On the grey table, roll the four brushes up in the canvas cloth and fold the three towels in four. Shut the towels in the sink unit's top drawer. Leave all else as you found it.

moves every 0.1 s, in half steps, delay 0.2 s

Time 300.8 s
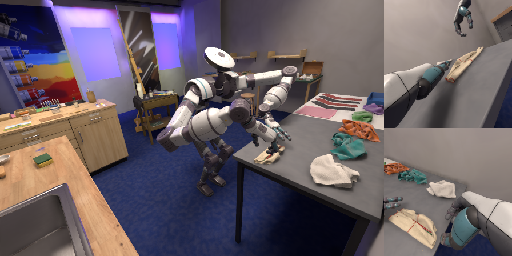C524 R582617433511590542579517442040t522528653i530588655m506588655e461615467 L631654505508591459483542589034t573372592i537326624m506311626e700566621

Li501496495
R500500500 Li498507506
Li497507506
Li498507506
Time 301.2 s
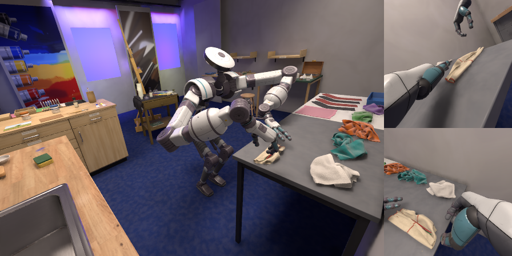C524 R582617433511590542579517442040t522528653i530588655m506588655e461615467 L631653504508591459483542589032t573372592i537328626m506311626e700566621

Li499502502
hold
Li500499499
Li500501501
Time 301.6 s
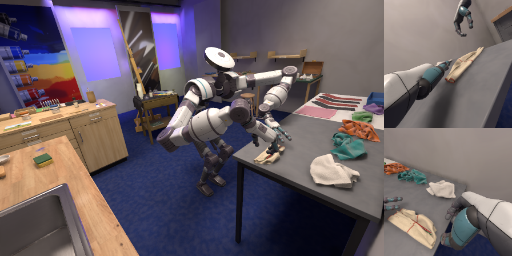C524 R582617433511590542579517442040t522528653i530588655m506588655e461615467 L631653504508591459483542589027t573372592i534339637m506311626e700566621

Li500503502
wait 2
L498500502
L496500504
L492500505
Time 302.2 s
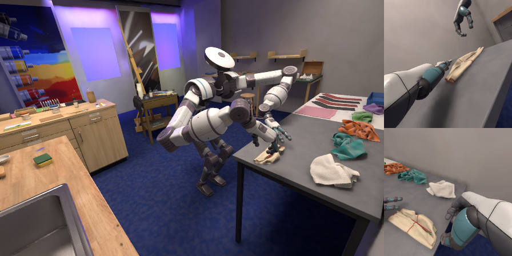C524 R582617433511590542579517442040t522528653i530588655m506588655e461615467 L631653504508591459483542589025t573372592i534343639m506311626e700566621

L487500509e500498496
L483502511e499500492
L481506511e501506492
L483508507e499510490
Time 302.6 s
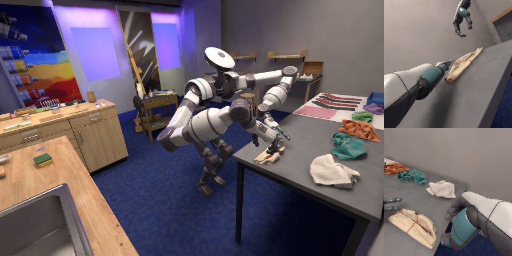C524 R582617433512590542579517441040t522528653i530588655m506588655e461616467 L629653505508591459483542589025t573372592i534343639m506311626e700566621

L490518505e499518490
L494520500e501518492
L498526498e501520492
L505516490e500510494
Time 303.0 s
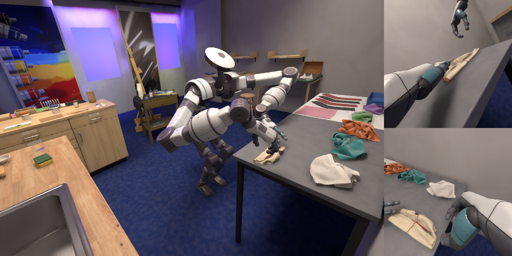C524 R582617433512590542579517442040t522528653i530588655m506588655e461615467 L626655507508591459483542589025t573372592i534342639m506311626e699568619

L509512485e500504494
L511506481e500496494
L511502481e498500494
L507500480e497500490
